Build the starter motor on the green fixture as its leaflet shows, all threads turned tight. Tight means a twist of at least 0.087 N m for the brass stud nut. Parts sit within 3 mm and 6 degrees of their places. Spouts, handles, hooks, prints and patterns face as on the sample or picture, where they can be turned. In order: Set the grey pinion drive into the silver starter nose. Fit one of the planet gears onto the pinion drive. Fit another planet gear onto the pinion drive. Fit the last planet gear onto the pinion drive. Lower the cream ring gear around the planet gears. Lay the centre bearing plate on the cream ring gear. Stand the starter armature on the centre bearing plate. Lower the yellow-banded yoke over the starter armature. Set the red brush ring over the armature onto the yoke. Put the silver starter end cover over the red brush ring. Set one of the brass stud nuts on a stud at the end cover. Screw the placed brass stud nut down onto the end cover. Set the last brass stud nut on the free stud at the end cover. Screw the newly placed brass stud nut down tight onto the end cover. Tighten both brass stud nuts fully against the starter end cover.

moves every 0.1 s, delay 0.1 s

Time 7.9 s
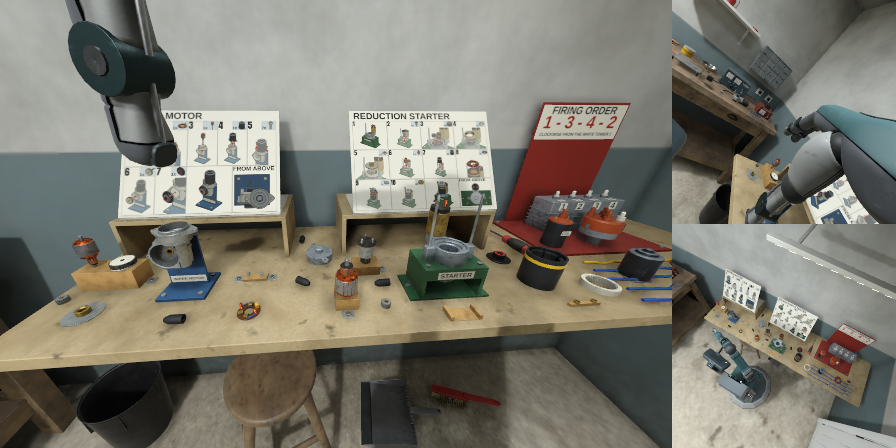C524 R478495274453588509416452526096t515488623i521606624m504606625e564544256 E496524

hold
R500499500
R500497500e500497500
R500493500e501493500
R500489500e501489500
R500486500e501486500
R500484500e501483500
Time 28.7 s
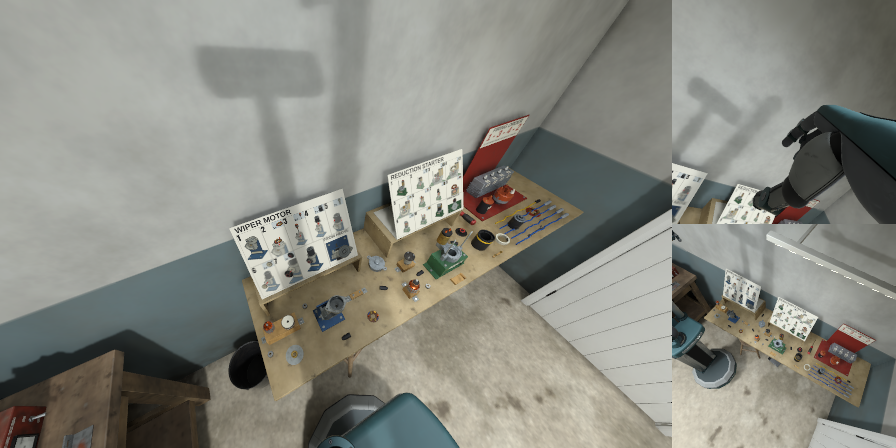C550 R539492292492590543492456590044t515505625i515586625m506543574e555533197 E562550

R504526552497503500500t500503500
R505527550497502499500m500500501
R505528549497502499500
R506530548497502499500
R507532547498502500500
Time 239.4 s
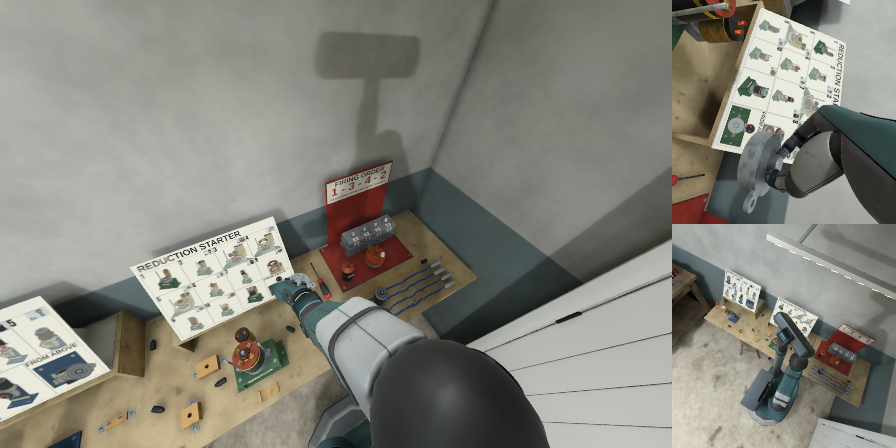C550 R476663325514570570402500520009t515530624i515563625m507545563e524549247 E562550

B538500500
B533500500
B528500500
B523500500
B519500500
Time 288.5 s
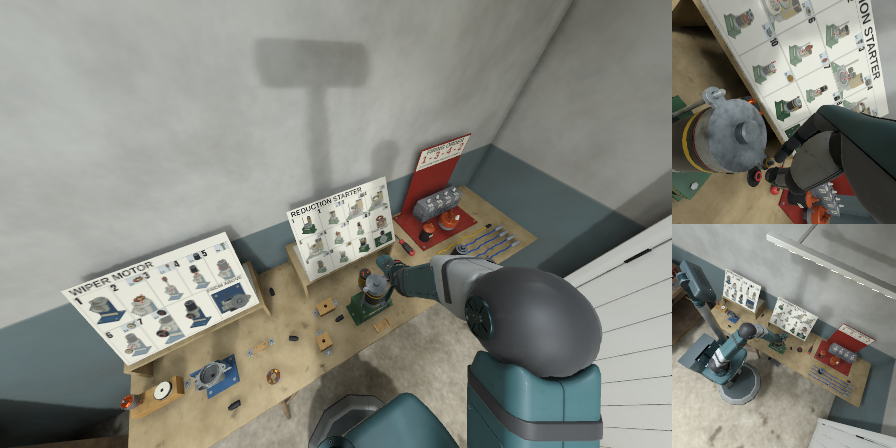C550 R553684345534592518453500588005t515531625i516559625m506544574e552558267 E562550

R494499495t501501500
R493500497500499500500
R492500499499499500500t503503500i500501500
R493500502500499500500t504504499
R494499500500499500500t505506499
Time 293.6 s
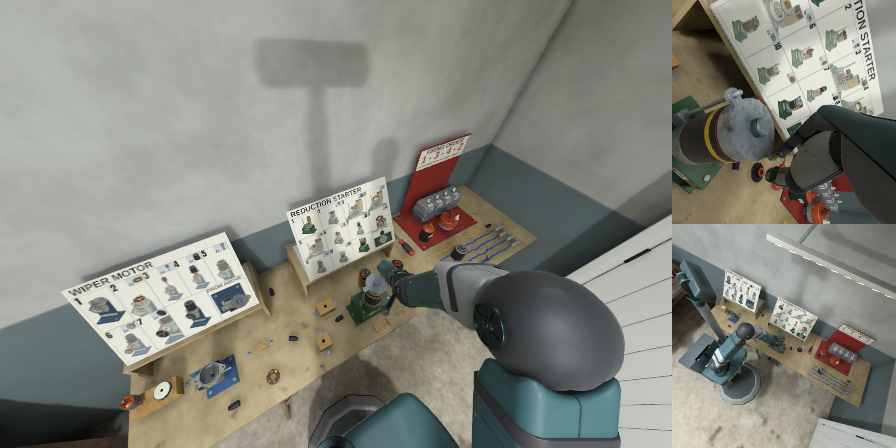C550 R555684340534592518454499589008t515532625i515567626m506544574e553556265 E562550

R503501511i500494499
R500500507i500497500
Ri500499500
Ri500501500
hold
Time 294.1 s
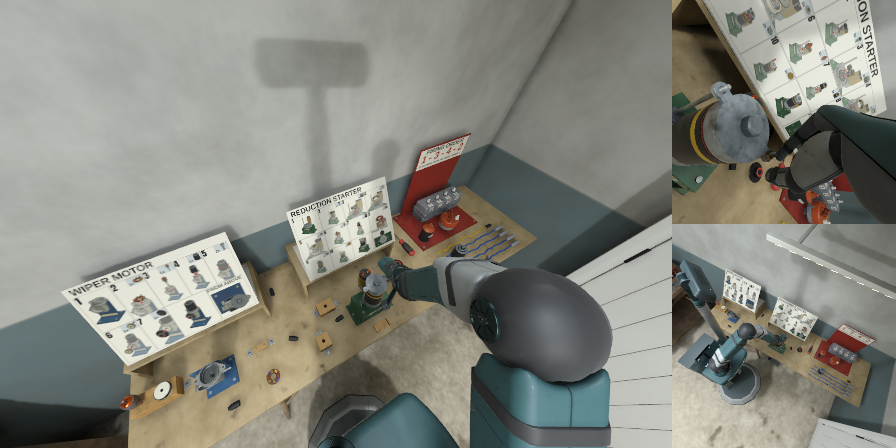C550 R555684343534592517454500589005t515532625i515561626m506543574e554557266 E562550

hold
R500492500t500497500i500503500
R502485500
R514483501500504501500
R528488503499508502500
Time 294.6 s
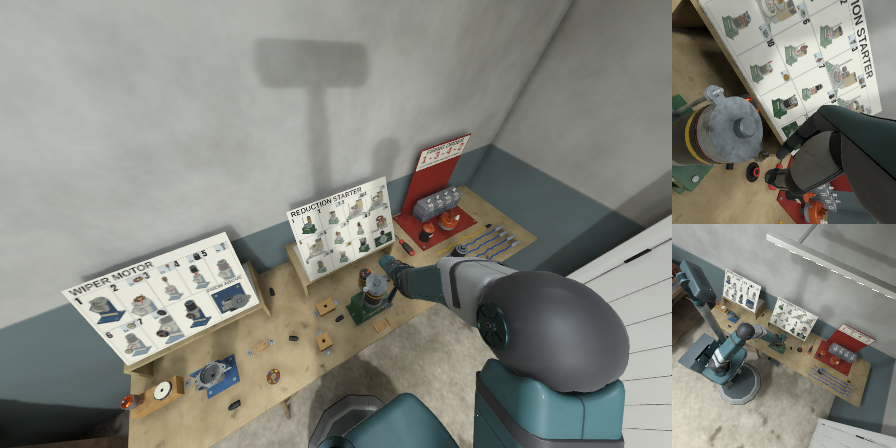C550 R557679344534592517456500590009t515530625i516564625m506544574e555555264 E562550

R541500505499511503500
R549511506499513503500
R553516506499515504500
R555517506499515504500
R555517506500514503500
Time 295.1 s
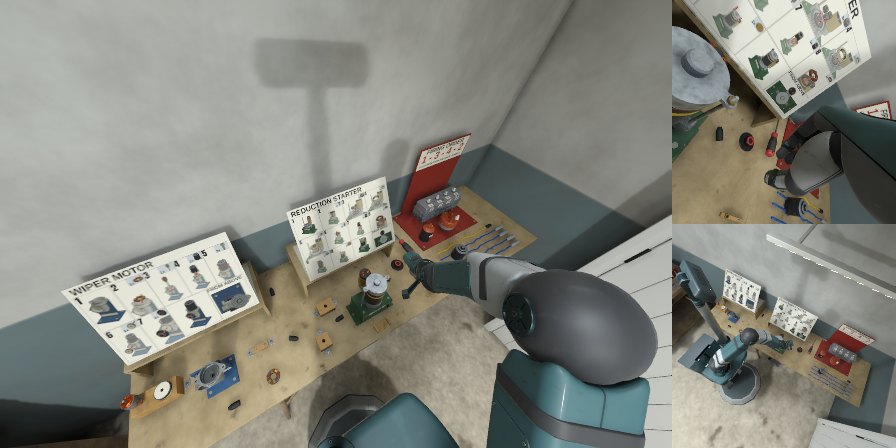C550 R581684346531595507479500598010t515529625i516564625m506544574e565560267 E562550

R554518505500514503500
R551521504500513503500
R545526504500512503500
R532533503500508502500
R519539501500504501500
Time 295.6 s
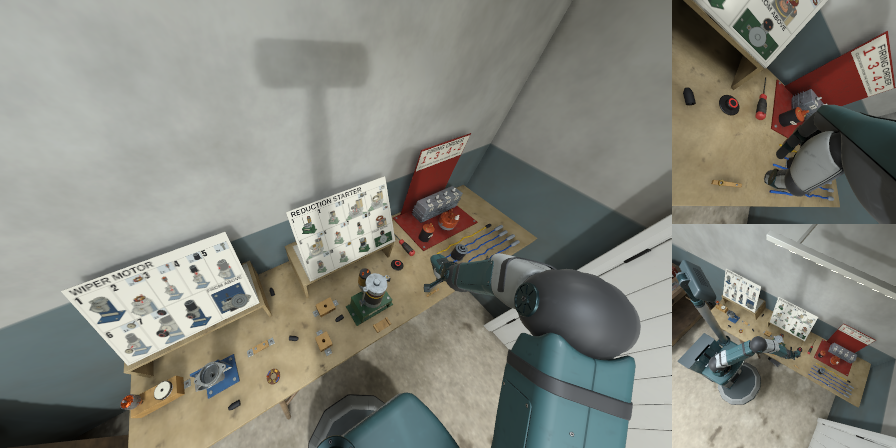C550 R603697349526597500500500600010t515529625i516564625m506544574e577572274 E562550

R509541500
R503541499
R501540499501500500500
R500538499
R500530500
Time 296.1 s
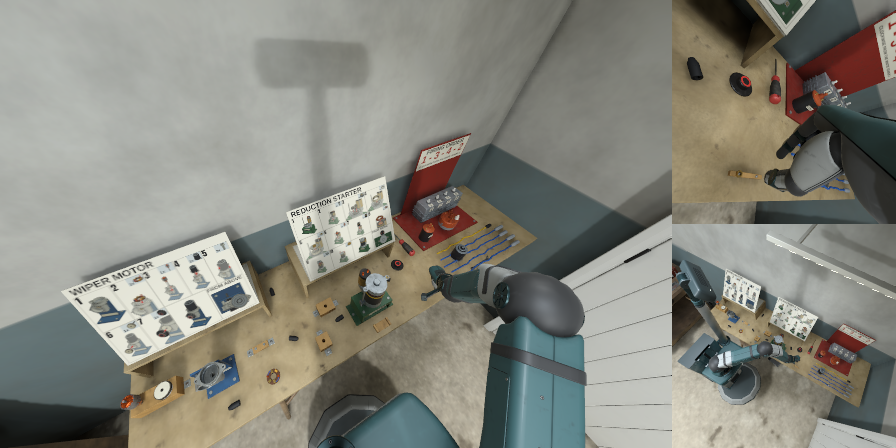C550 R606718349526597499502500600010t515529625i516564625m506544574e581588281 E562550

R500522500
R500511500
hold
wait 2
R501506500500500500500
R503513500
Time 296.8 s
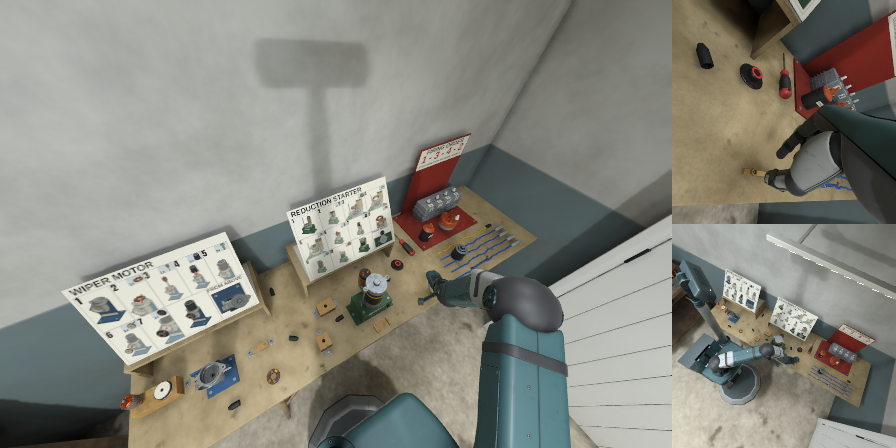C550 R606724349526596500502500600010t515529625i516564625m506544574e582594283 E562550

R504519499500500499500
R505520500
R504521499
R503519499
R502515500
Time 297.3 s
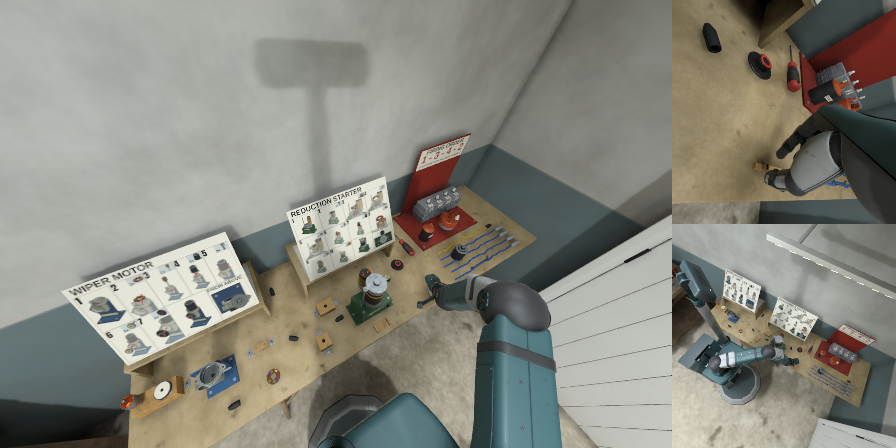C550 R608734349527596500502500600010t515529625i516564625m506544574e584603284 E562550

R501511500
hold
hold
hold
hold
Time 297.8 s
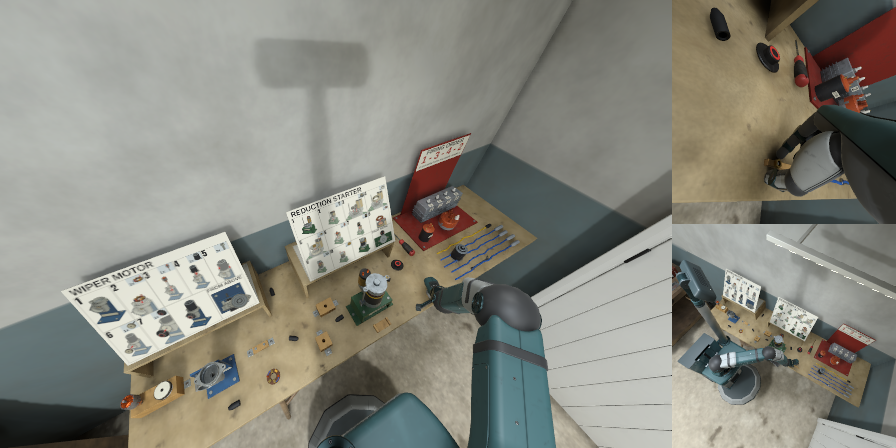C550 R608737349527596500502500600010t515529625i516564625m506544574e584606285 E562550

R500500500t500507500i500495500
hold
Rt500507500i500495500
Rt500506500i500494500
Ri500498500
Rt501504498i501496498
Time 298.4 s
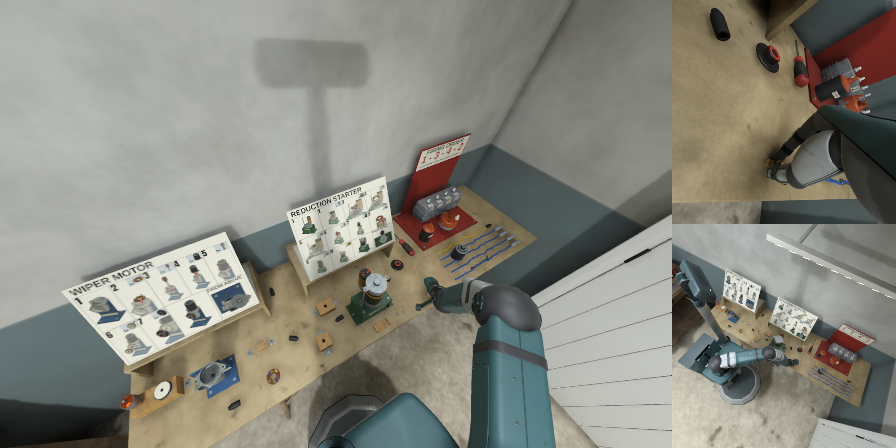C550 R608737349527596500502500600000t515536625i516559626m506543574e584606285 E562550

Rt501507497i501493497m500500497
hold
Rt501508498i501492498m500500497
Rm500500497
Rm500500497
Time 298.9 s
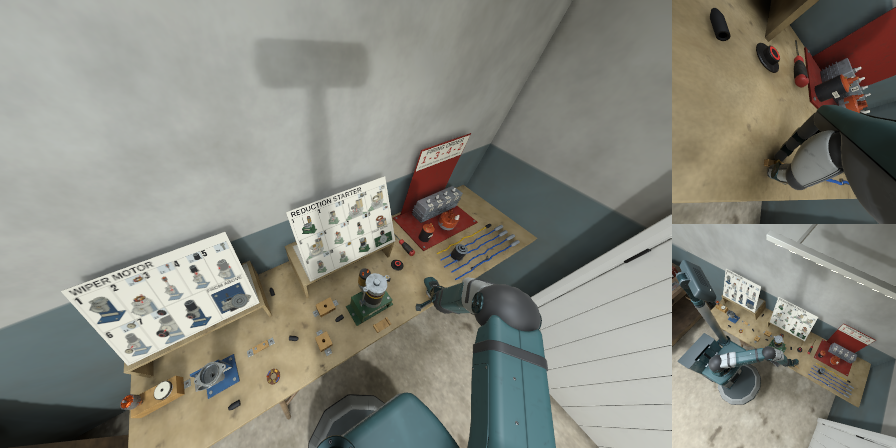C550 R608737349527596500502500600000t515537625i516558626m506544571e584606285 E562550

hold
Rm500500497
R500497500
R500490500
R498482500500499500500m500500497
R495474500
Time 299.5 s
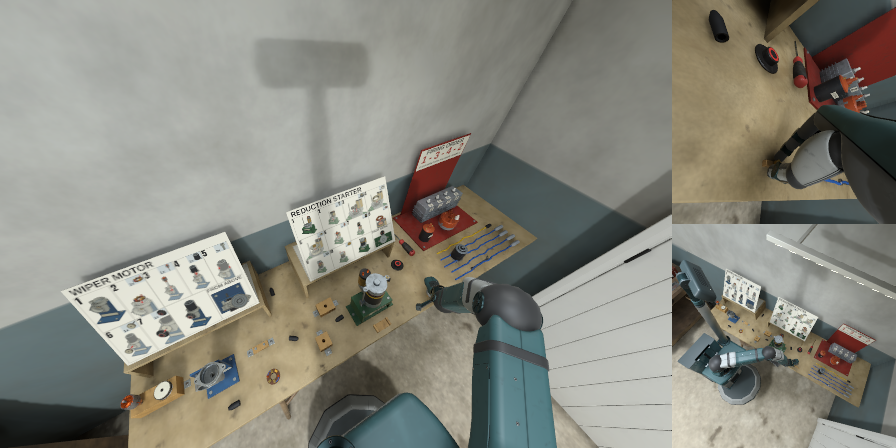C550 R608735349527596500502500600000t515537625i516558626m506544567e583603284 E562550

R493473500500499500500
R493478500500499500500
R495486500
R498494500
R500498500499500500500
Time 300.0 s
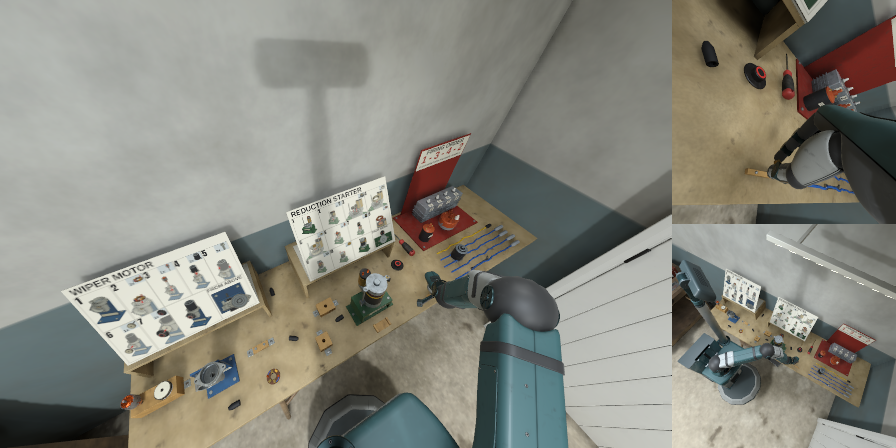C550 R605724349527596501500499600000t515537625i516558626m506544564e581594283 E562550

hold
hold
R500492500
R500483500
R500471500
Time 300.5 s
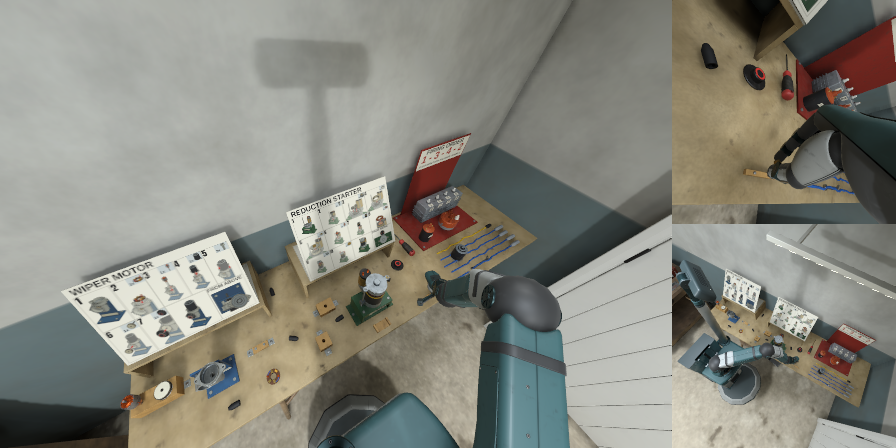C550 R605722349527596500500500600000t515537625i516558626m506544564e581591282 E562550

R500462500
R501455500501501500500
R501451500
R501449500
R497449499
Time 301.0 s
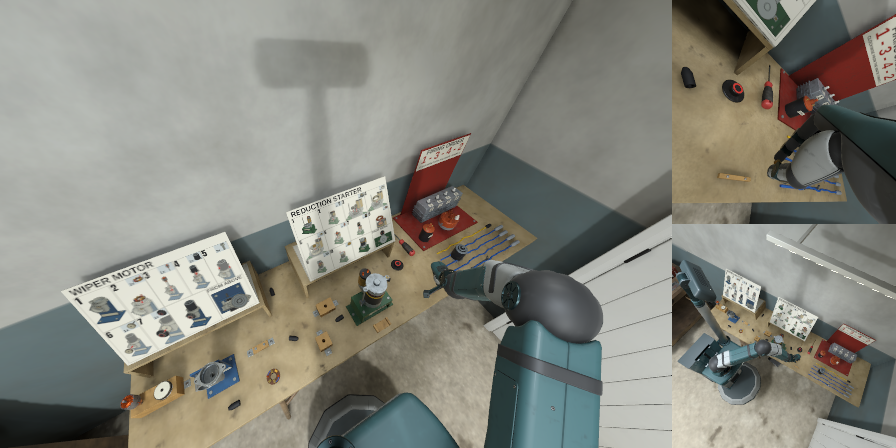C550 R606701349527596501500499600000t515537625i516558626m506544564e578573274 E562550

R483457496500498500500
R467468492499495500500
R455480489499492500500
R449488488500491500500
R446492488500490500500
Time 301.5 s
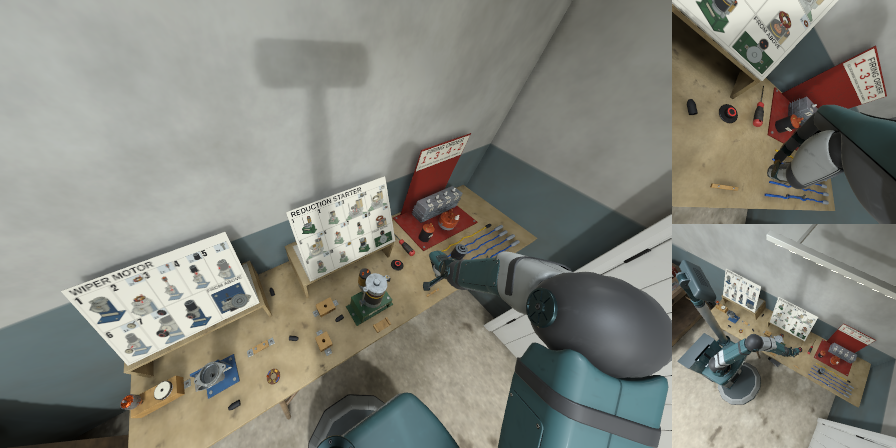C550 R592683346527596503492499600000t515537625i516558626m506544564e569559266 E562550

R446492488499490501500
R445492488499490501500
R445493487500489501500
R445493487500489500500
R445493488500488500500
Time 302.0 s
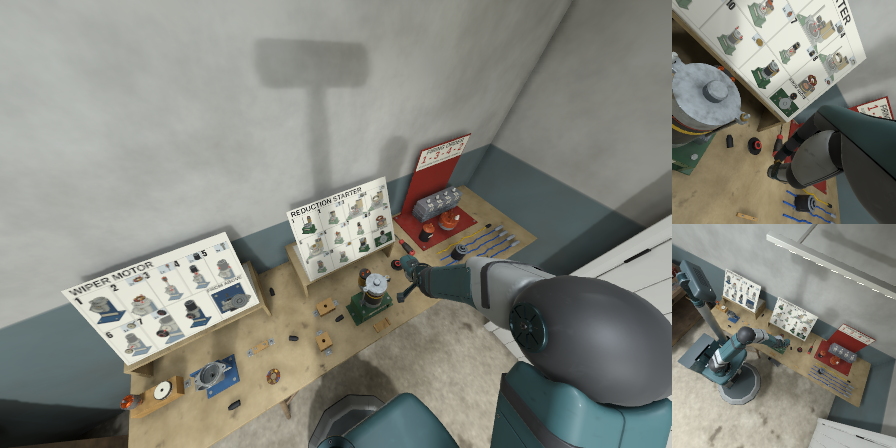C550 R564679339526596508474499596000t515537625i516558626m506544564e557552261 E562550

R444492488500488500500
R445493487499489501500
R449494488499489501500
R456498489500490501500
R468504493500493501500
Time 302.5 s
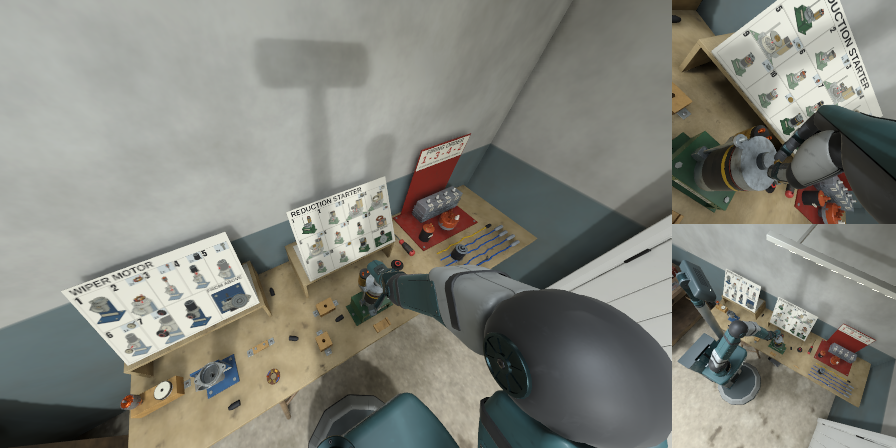C550 R538676333524596512455500589000t515537625i516558626m506544564e547549256 E562550

R481509496
R491508498500498500500
R497503499500499500500
hold
hold
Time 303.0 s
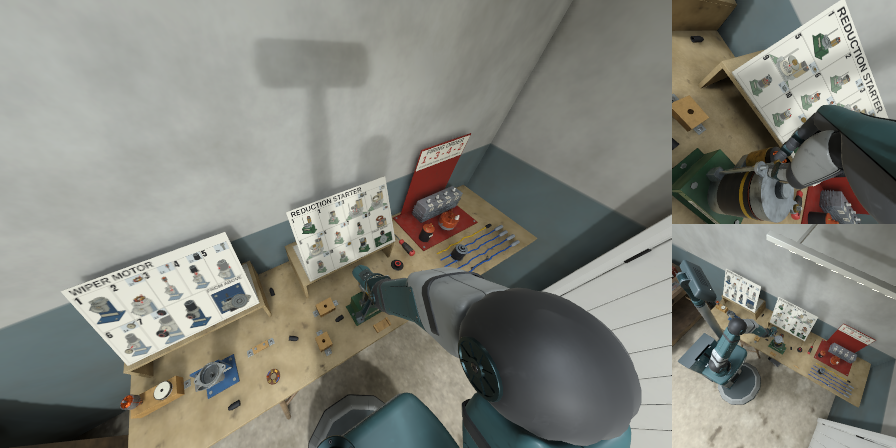C550 R531678331523596514450500587000t515537625i516558626m506544564e544550257 E562550

R500502499
R500504498501500500500
R500505497
R500505498
R500504500
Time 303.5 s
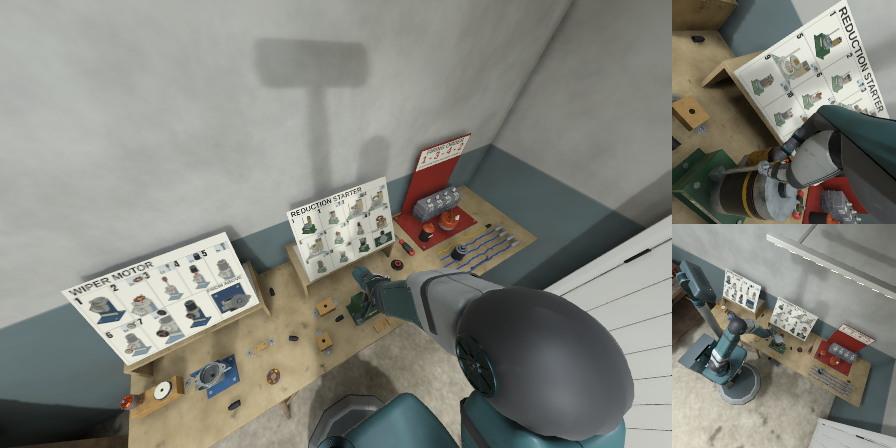C550 R531680330523596514450499587000t515537625i516558626m506544564e544551259 E562550

R500504500
hold
hold
R501500500
hold
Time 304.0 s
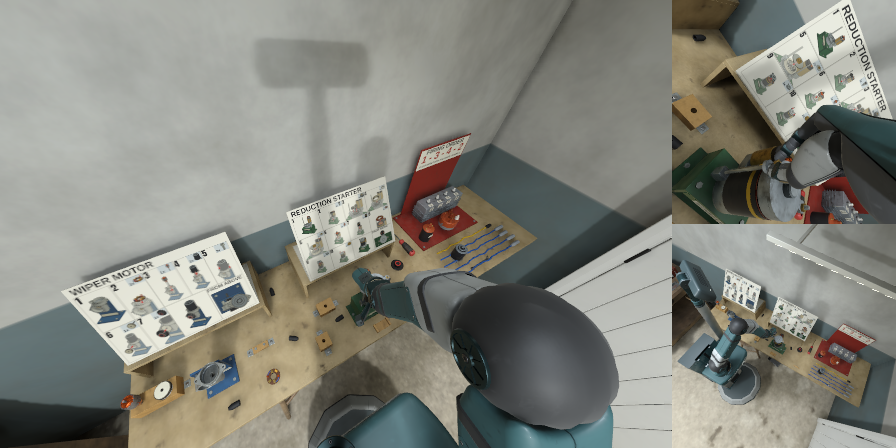C550 R531681330523596514450499587000t515537625i516558626m506544564e544552259 E562550

hold
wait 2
R501501500
hold
R500501500
R500501500
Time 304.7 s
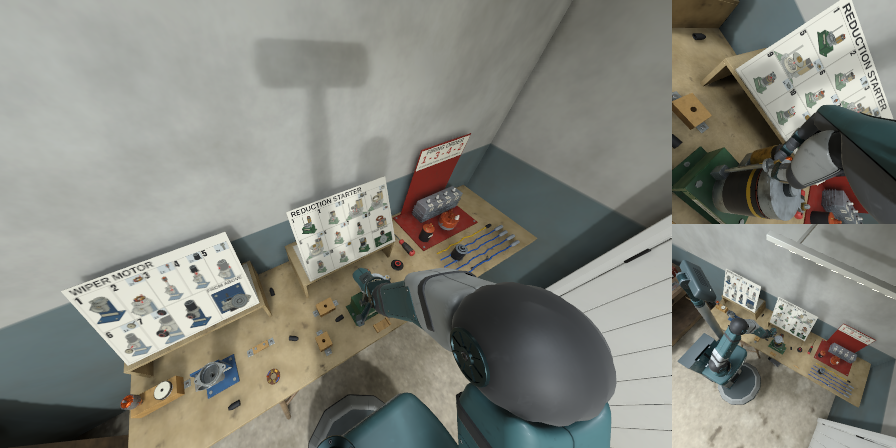C550 R531682330523596514450499587000t515537625i516558626m506544564e544552260 E562550

R500502500
hold
hold
hold
R500501500
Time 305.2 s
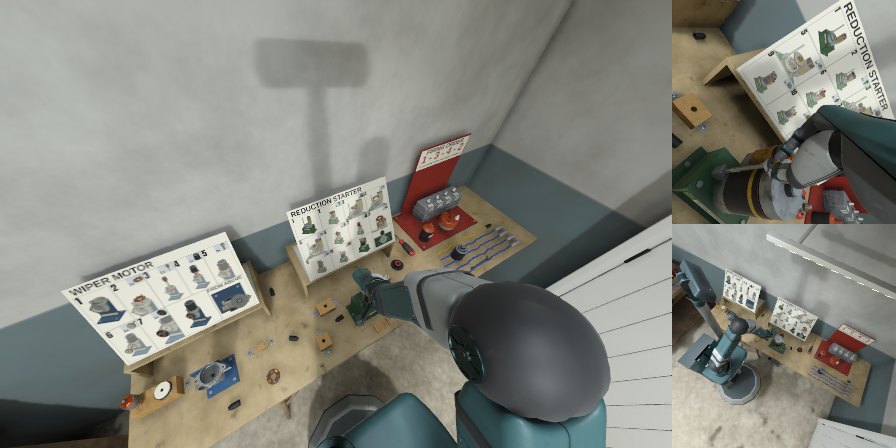C550 R531682331523596514450499587000t515537625i516558626m506544564e544553260 E562550

R500503500
R500504500
R500504500
hold
hold
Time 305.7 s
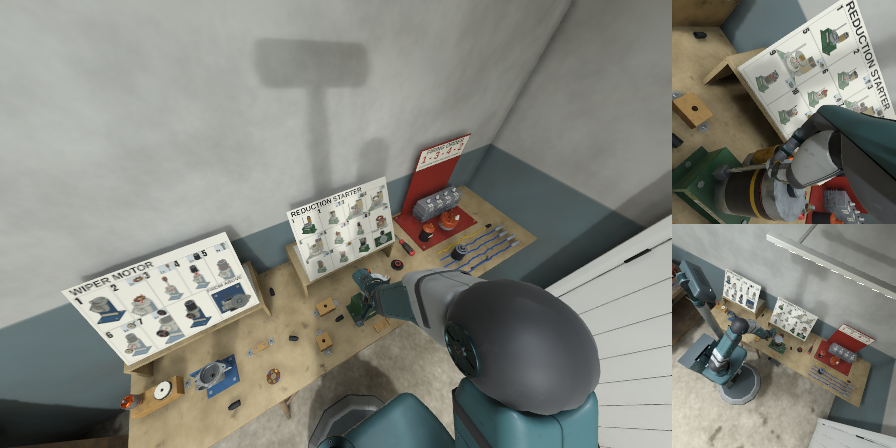C550 R531684331523596515450499587000t515537625i516557626m506544564e544554261 E562550

hold
Rt501504499i500497499
Rt500501500i500500501
Rt500498500i500502500
Rt500496500i500504500
Rt500496500
Ri499503500
Rt500498500
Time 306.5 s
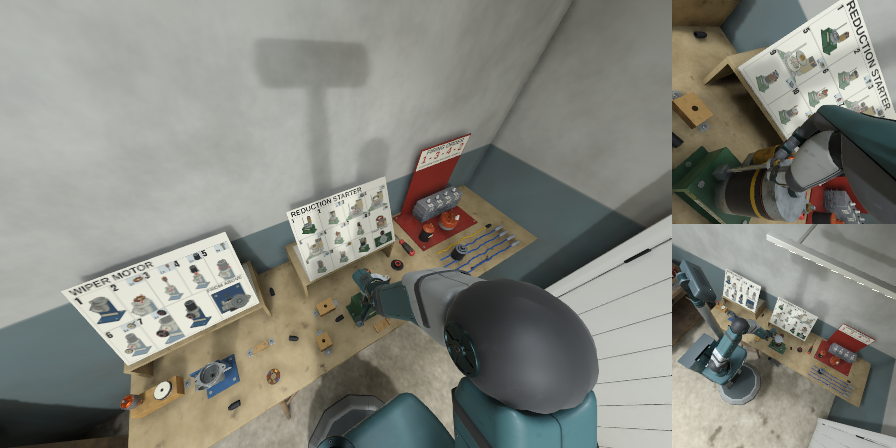C550 R531684331523596514450499587006t515532625i515562626m506544564e544554261 E562550

hold
Rm500500502
Rm500500504
Ri500499500
Rt500500499m500498505
R501499500499501501500m500498504
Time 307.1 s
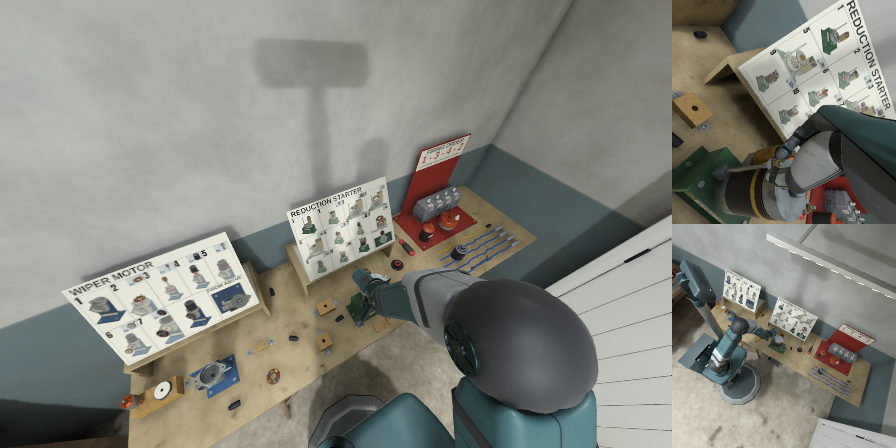C550 R531684331523596514450499587006t515532625i515562626m506543569e544554261 E562550

R502499501498503501500m500499504
R505498502498503501500
R508498504499503501500
R507498507m500501501
R504498511m500501501
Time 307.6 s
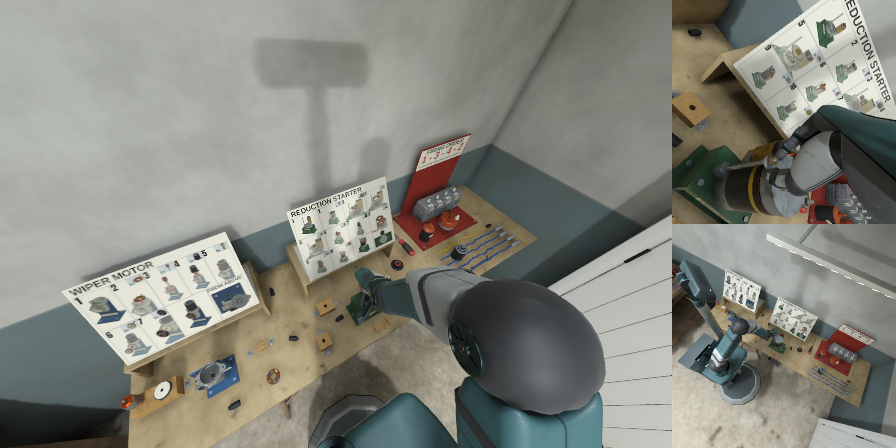C550 R533683332522597511454500589005t515532624i516561626m506542573e545553262 E562550

R501499510i499500499m500501501
R496500502500499500500m500501501
R493501496t500501501
R493501494501498500500i500501500
R494500496
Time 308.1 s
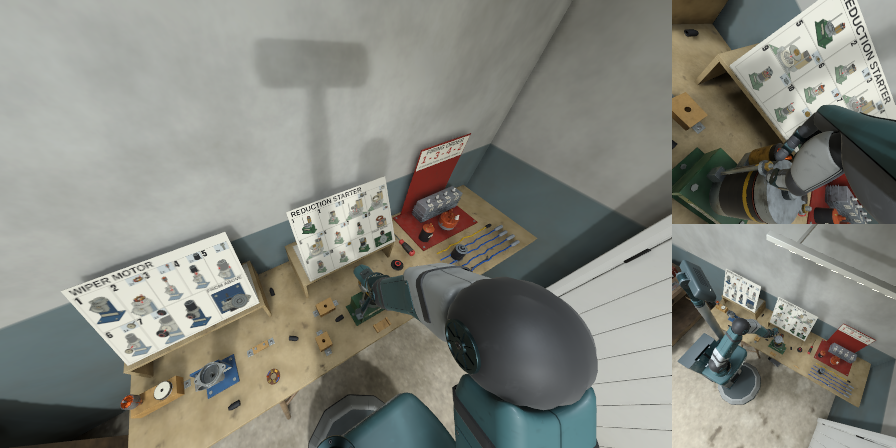C550 R531683333522597512453500588007t512531625i515561625m507544574e544554262 E562550

R493500497500499500500t503502500
R492500499500499500500t504503499
R493500502500499500500t505504499
R494500500500499500500t505506498
R495500493500499500500t504508498
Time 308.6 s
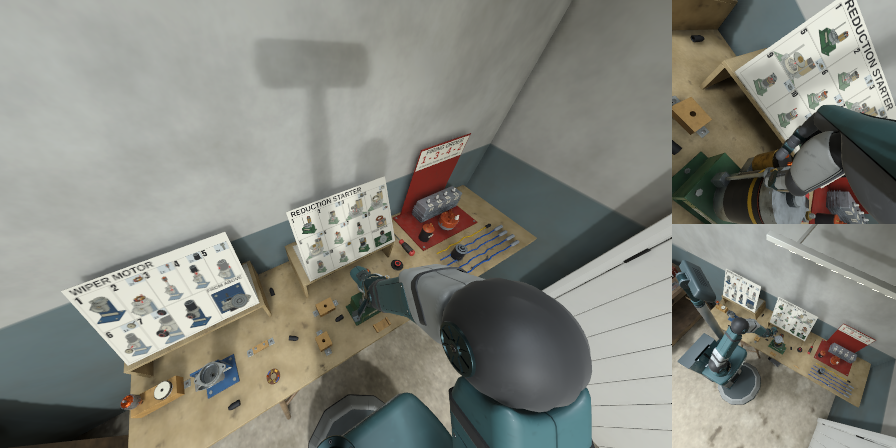C550 R529683332522597512451500587010t516527625i516561625m507544574e543554262 E562550

R497500487500499500500t503509498
R502500483t501505499
R507500487500501500500t498499500
R509500496500502500500
R509500503500502500500t498497501
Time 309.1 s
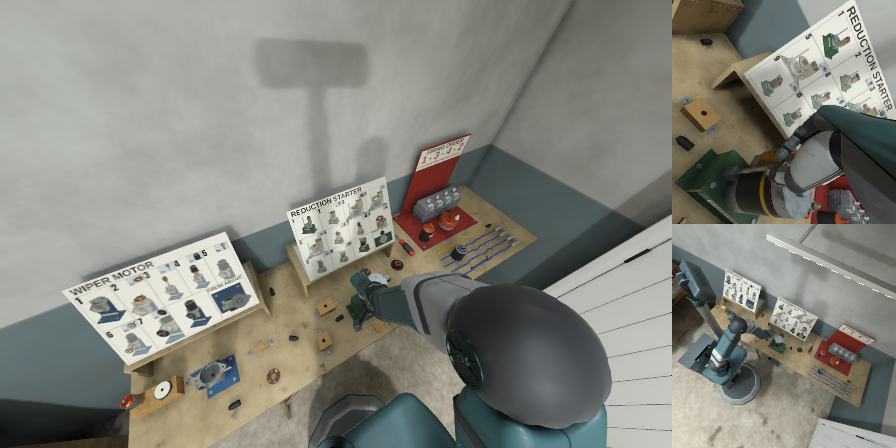C550 R530683327522597512451500587004t516534624i516561625m507544574e543552260 E562550

R507500506500502500500
R507500505
R509500504500502500500
R510500501
R509500497i499495500
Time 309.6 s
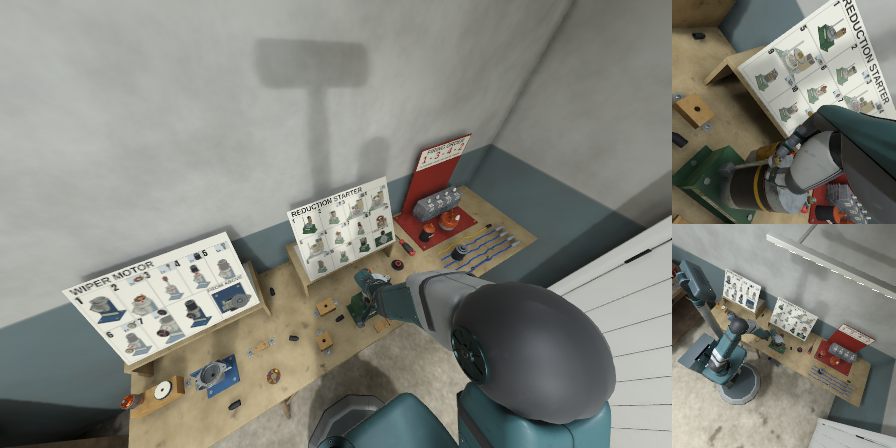C550 R533683329522597512454500589008t516532624i515566626m507544574e545552260 E562550

R507500499500501500500i500494499
R506499507500502500500i500492499
R503499514i501491498
R498500517500500500500
R493501512500499500500i500500499
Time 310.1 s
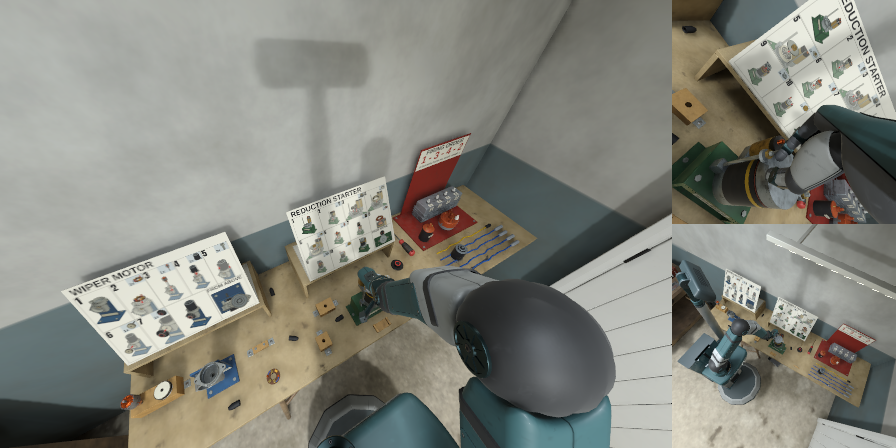C550 R534683333522597511455500589004t516532625i516558625m507544574e545554261 E562550

R491501503500498500500i500503500
R492502496500498500500
R494502494500498500500
R494501495
R492500497500498500500
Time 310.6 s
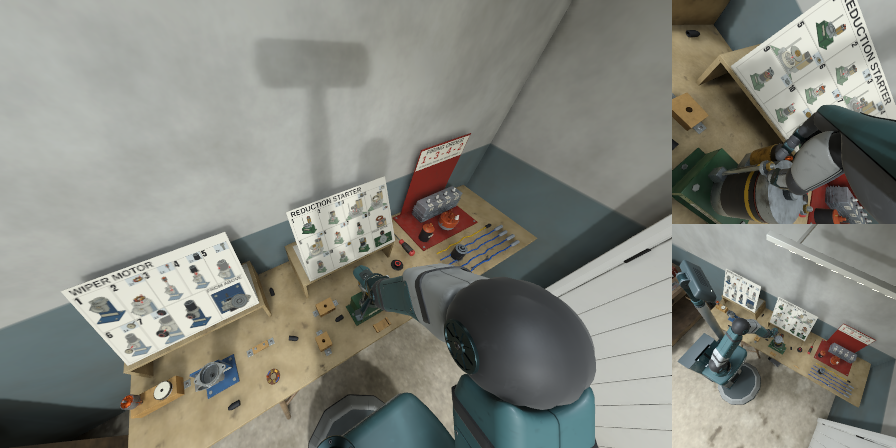C550 R531683333522597512452500588007t512531625i516561625m507544574e543554262 E562550

R492500500t504502500
R493500503
R494500500500499500500t505506499
R494499492t504508498
R497499486501499500500t503509498
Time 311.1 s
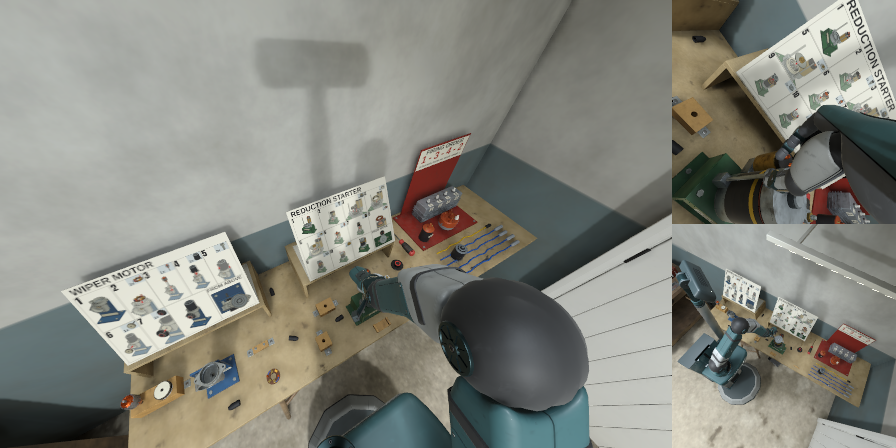C550 R528683331522597512450500587007t516530625i516561625m507544574e542554261 E562550

R503500483
R507500488500501500500t499500500
R509500497500502500500t498498501
R508500503500502500500
R507500505500502500500t499498500
